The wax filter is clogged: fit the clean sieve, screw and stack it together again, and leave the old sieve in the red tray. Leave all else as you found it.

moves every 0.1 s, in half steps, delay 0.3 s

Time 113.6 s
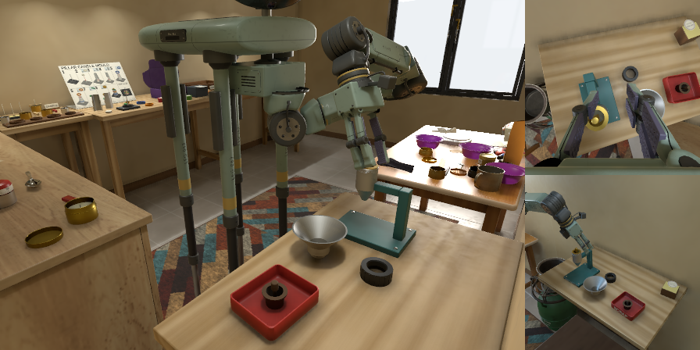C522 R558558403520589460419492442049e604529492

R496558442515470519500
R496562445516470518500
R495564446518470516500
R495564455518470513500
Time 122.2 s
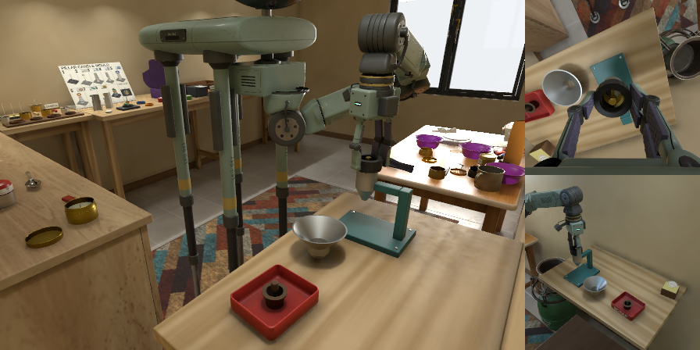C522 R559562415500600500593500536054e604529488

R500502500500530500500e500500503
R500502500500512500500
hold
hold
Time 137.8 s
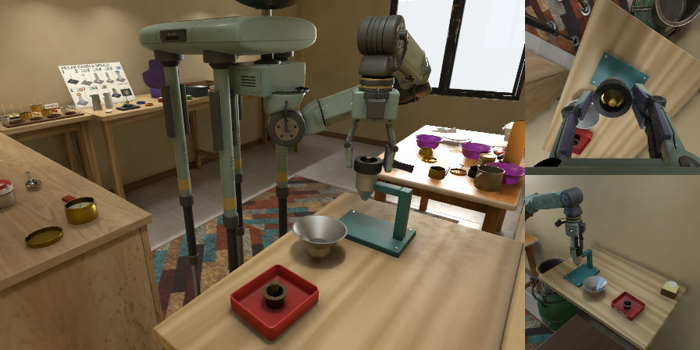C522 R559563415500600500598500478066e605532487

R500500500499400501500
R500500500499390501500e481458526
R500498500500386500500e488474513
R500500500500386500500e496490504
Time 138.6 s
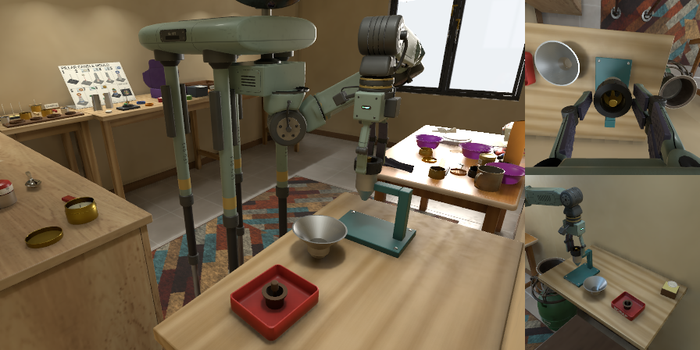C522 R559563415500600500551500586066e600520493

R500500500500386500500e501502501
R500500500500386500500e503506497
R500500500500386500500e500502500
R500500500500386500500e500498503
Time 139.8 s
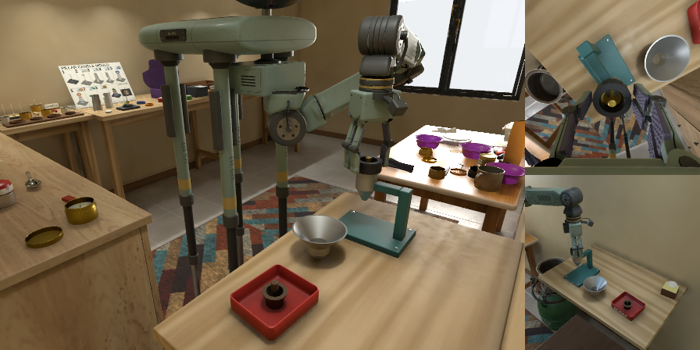C522 R559563415500600500408500462066e601521493

R500500500500388500500e501502499
R500500500500386500500e503506497
R500500500500388500500e496492504
R500500500500394500500e488476511
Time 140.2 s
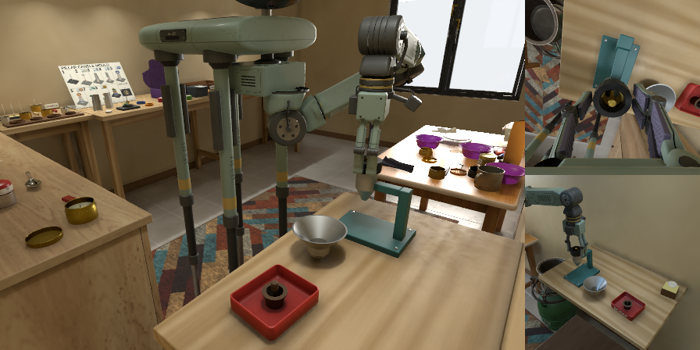C522 R559563415500600500466500406066e601521493

R500500500500404500500e493486507
R500500500500438500500
R500500500500470500479
R500498500500486500500
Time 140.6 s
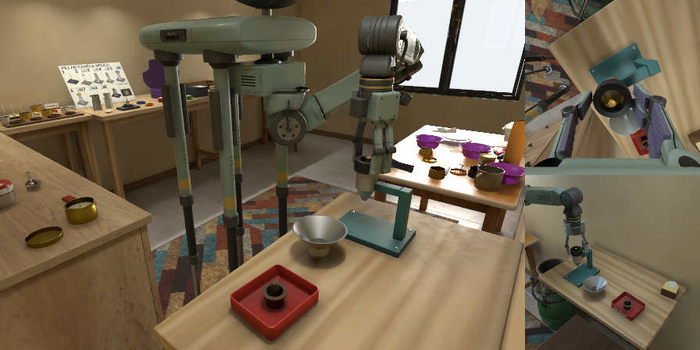C522 R559563415500600500544500410066e600519494

R500500500500490500500
hold
R500500500500502500500
R500500500500522500500e511520494
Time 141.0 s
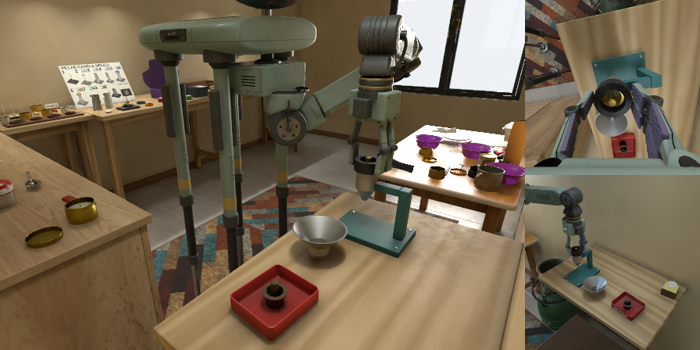C522 R559562415500600500564500423057e599517495

R500500500500548500500
R500500500500578500500
R500500500500600500500
R500500500500614500500
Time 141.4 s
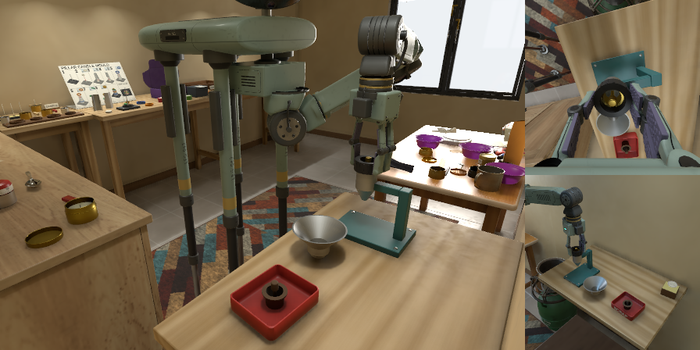C522 R559562415500600500556500417054e599518494

R500500500500614500500e513534482
R500500500500612500500e503506497
R500500500500614500500e503506497
R500500500500612500500e503506497
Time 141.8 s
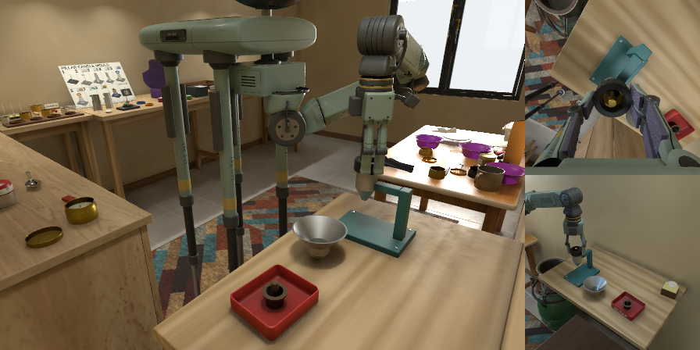C522 R559563415500600500487500401054e604528489

R500500500500612500500e499498501
R499500499500614500500e497492506
R499500499500614500500e499496501
R499500499500600500500e499494501
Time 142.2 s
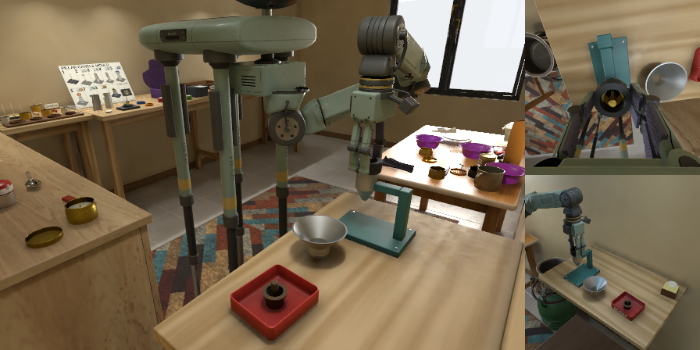C522 R559563415500600500418500443054e604530488

R499500499500582500500
R500500500500552500500
hold
hold
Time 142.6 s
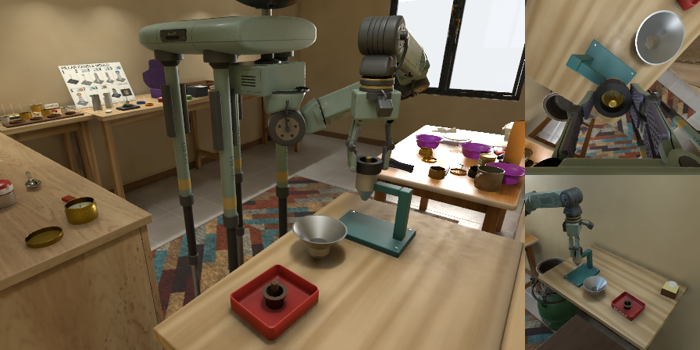C522 R559563415500600500401500514055e604529489

hold
R499500501501504499515
hold
R500500500500504500500
hold
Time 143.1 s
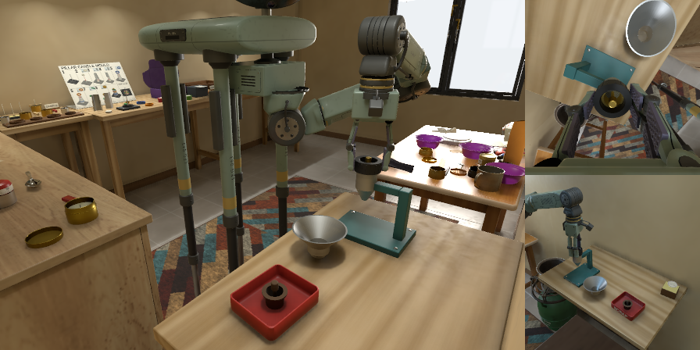C522 R559563415500600499404500528055e605531488

hold
hold
hold
hold
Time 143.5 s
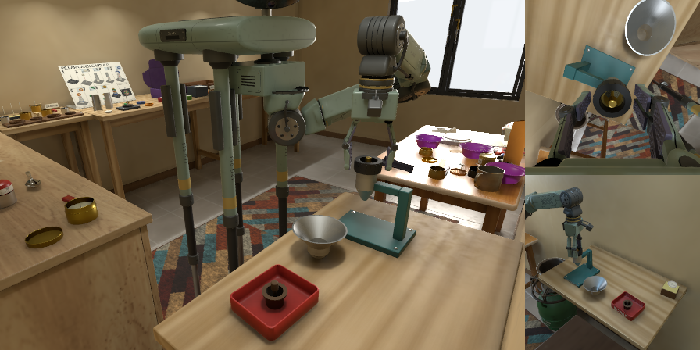C522 R559563415500600500404500530070e605531487

R500492500
R500482500
R501470493497496497500
R501460484493490496540
R494458471490482493540
R488466460485476492540
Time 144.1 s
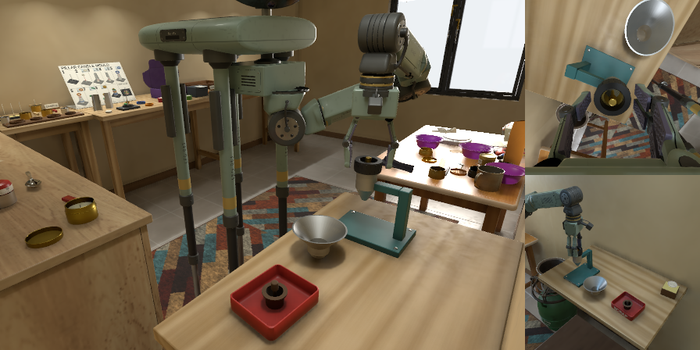C522 R559561415500600500405500530070e604530487

R476486452483472490540
R468504452480470490539
R461520457478468491500e491494468
R454530461477468493500e497508459
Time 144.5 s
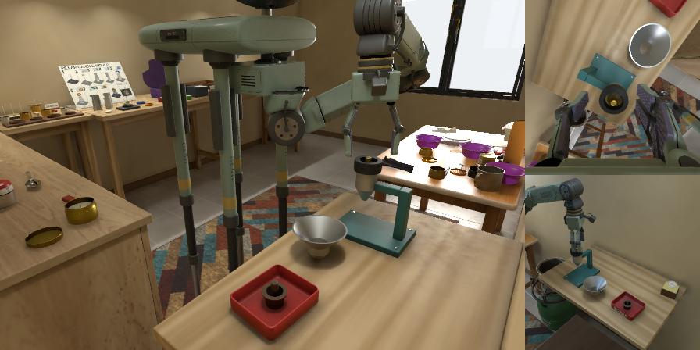C522 R558553410505600493402506518081e601523485

R452540467476470494500e501522452
R451542474476470494500e498514458
R452546478476470497500e495510461
R454546482476470497500e496516456
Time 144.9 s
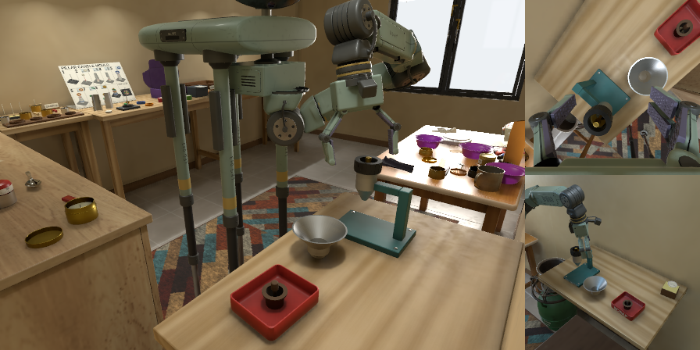C522 R550556400514597480401513493115e598520478

R457548488474472498500e492514458
R457554494472472499500e491518454
R460554499472472499500e492524449
R465554503475474501500e488516454
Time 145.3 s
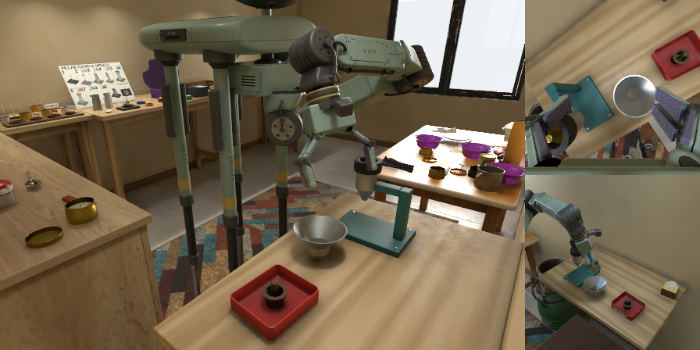C522 R540565396523592468406513469120e597522469

R473546506479478502500e486502468
R481536509482484502500
R489522506489490501500
R496512504494494500500
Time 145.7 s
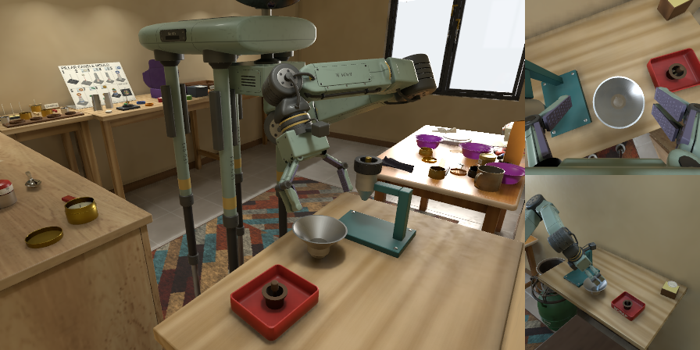C522 R531577395532584456414506449120e594526459

R499504501
hold
hold
R501506499
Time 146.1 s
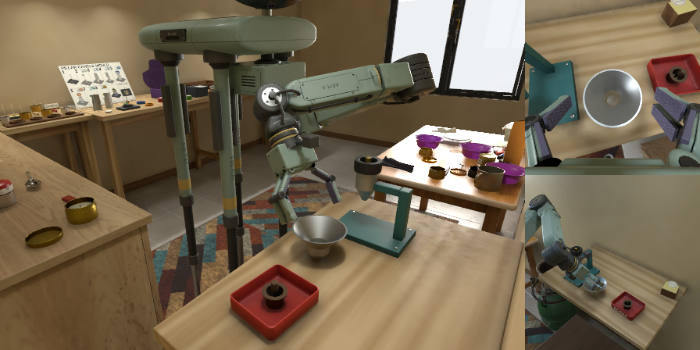C522 R528582396535580451419500442120e592525455

R504512496
R508522488
R509530484
R510534483
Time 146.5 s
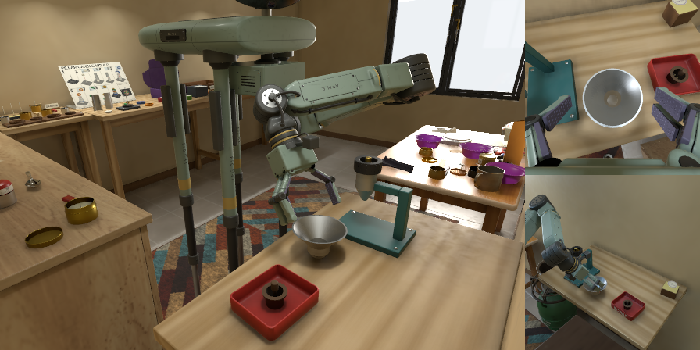C522 R529583396535580451419500441120e592525455

R511532485
R509526490
R505516494500500500478
R503508497
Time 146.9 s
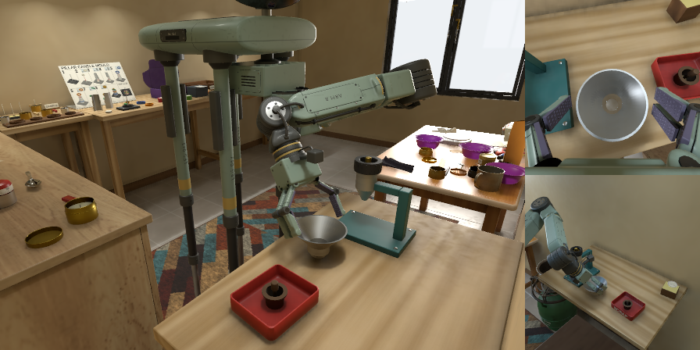C522 R531590393535580451419500441120e593528454

R501504499
hold
hold
hold
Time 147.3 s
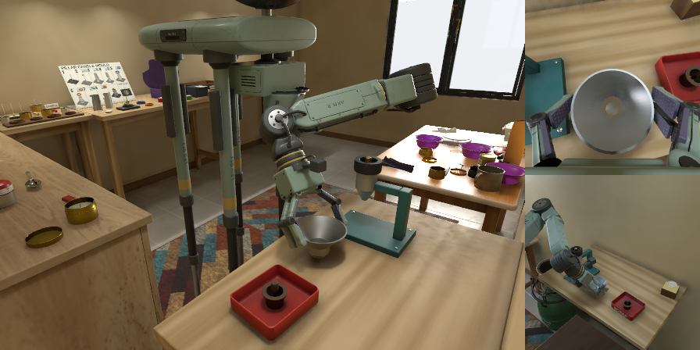C522 R532593392535580451419500441109e593530454

R500492500
R500478500
R503454503500502500500
R506432505500504500500
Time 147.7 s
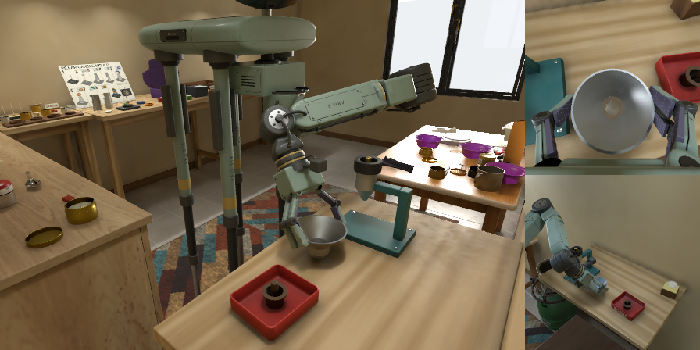C522 R532593392535580451419500441107e593530454

R510410507500506500500
R515396511500508500500
R521392516500508500500
R527394521500508500500e512488552
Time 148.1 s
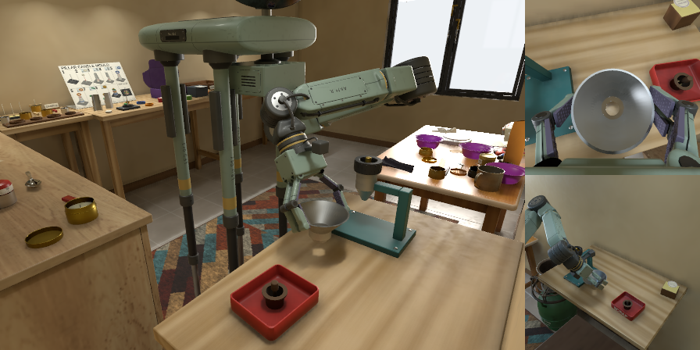C522 R532582392534580451418500443107e594527457

R534398525501508499500e515496552
R543402531501506499500e517500553
R551418539500506500500e521512560
R560434547499506499500e526526567
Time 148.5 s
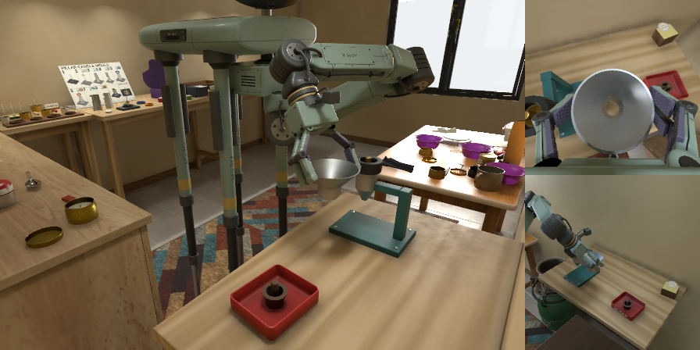C522 R537559396530580448414499449107e597523469

R568464553499508499500e524528589
R568490553501506499500e521526605
R555508544501504499500e512520600
R540516531500504500500e502516581
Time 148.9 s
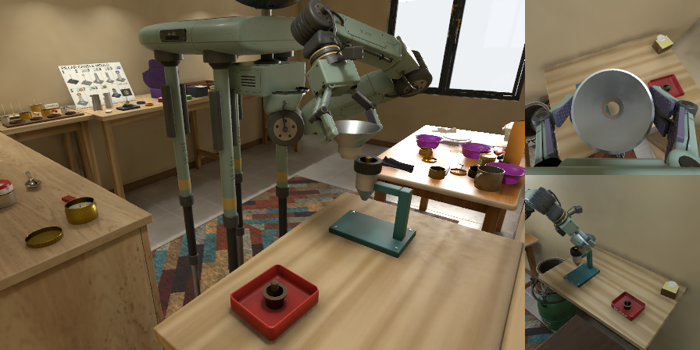C522 R549543405528580446412499453107e602526481

R522512517e498506550
R507506507
hold
hold
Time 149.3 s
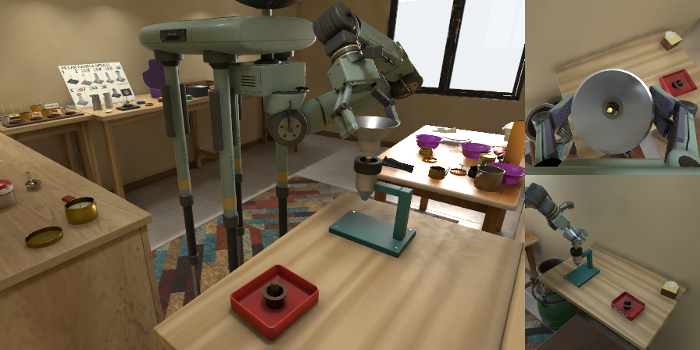C522 R559544413526580445410500457107e605530501

hold
R500504500
R501510499
R501518501
R501524501
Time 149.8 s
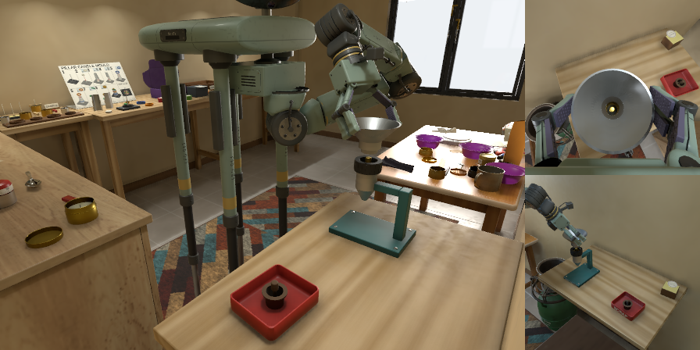C522 R560545413526580445410500457107e605531504

R500524500
R500522500
R500518500
R500512500
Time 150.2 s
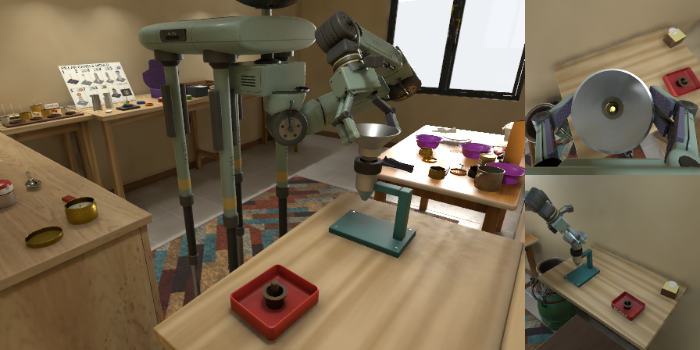C522 R560549413526580445410500457107e605532504

hold
hold
R500504500503500500513
hold
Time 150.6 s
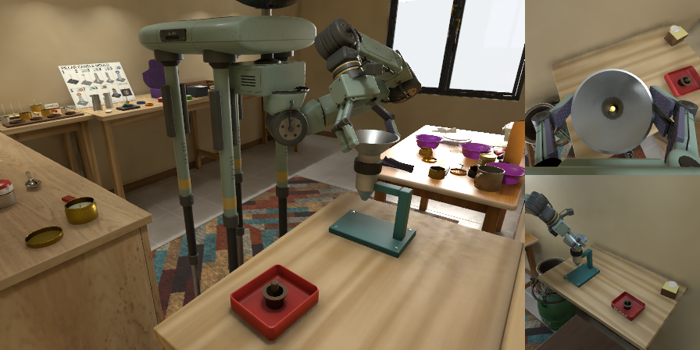C522 R560552413526579445410500457107e606534505

hold
hold
hold
hold
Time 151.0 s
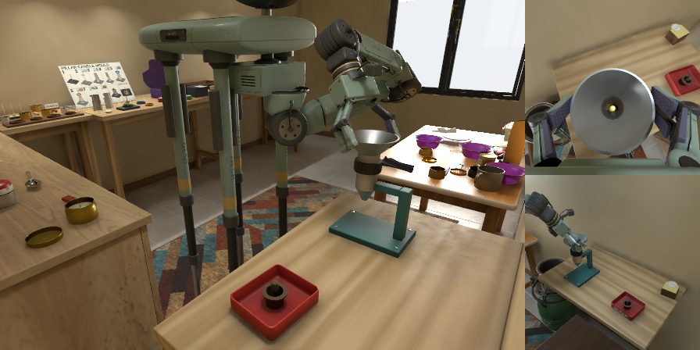C522 R560552413526580446410500457114e606534505

R499496501
R497490506
R494476513
R490460520
R486446528
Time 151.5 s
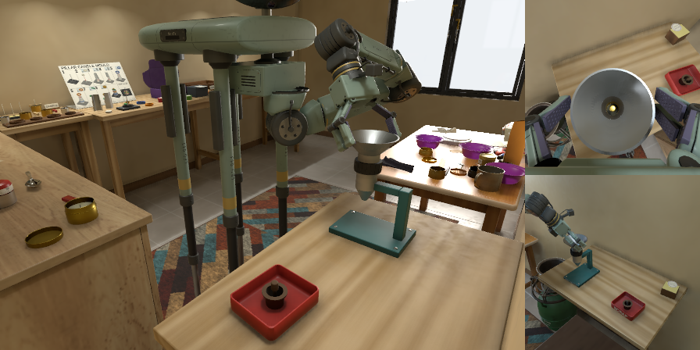C522 R560552413526580446410500457120e606534505

R485436532
R482428535e489470503
R482428535
R483438531
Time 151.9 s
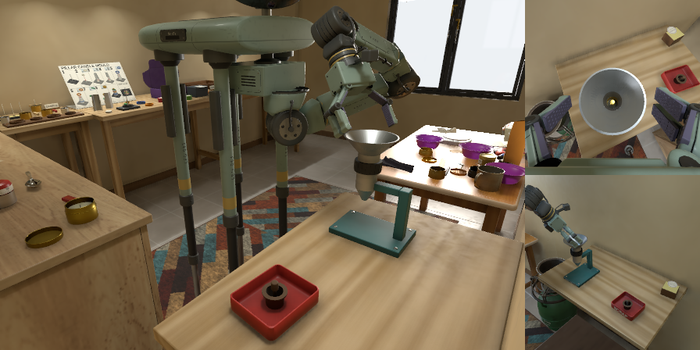C522 R558544418526580446410500457120e604530506

R488450525
R492470515
R497486506
hold
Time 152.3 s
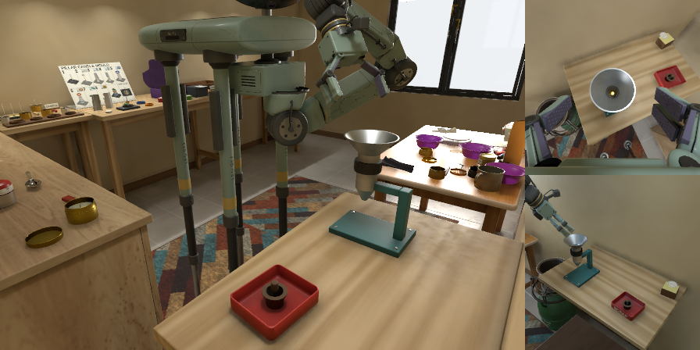C522 R554530425526580446410500457120e601523507

hold
hold
hold
hold
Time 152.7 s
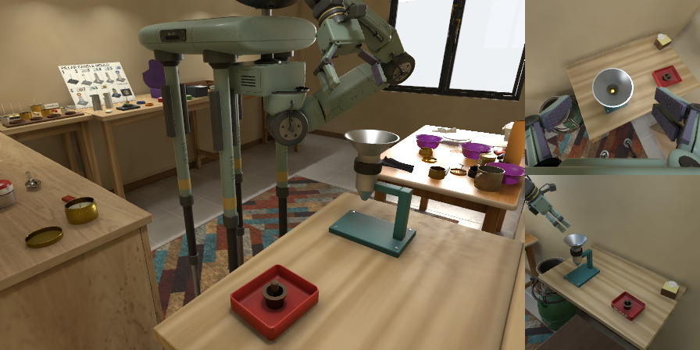C522 R553525427526580446410500457120e600521508

hold
hold
hold
hold
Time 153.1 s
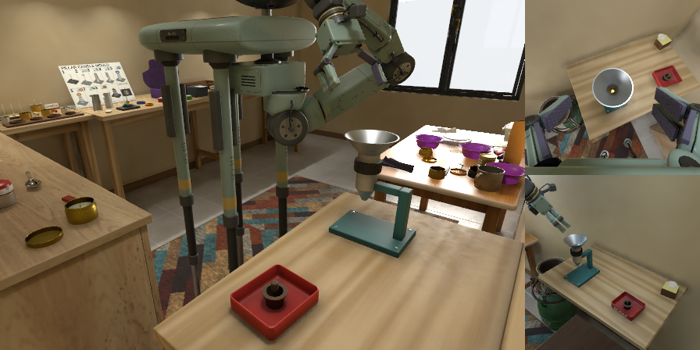C522 R553525427526580446410500457120e600521508

hold
hold
hold
hold
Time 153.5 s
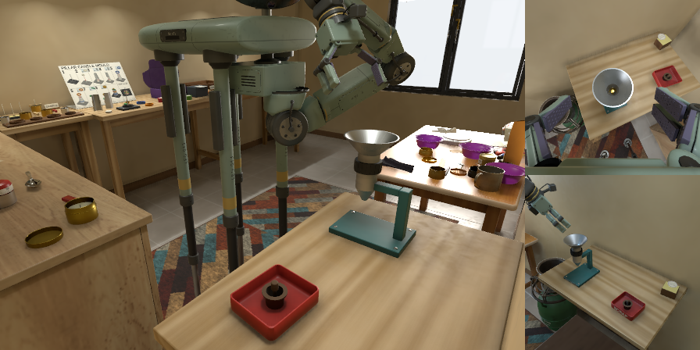C522 R553525427526580446410500457120e600521508

done
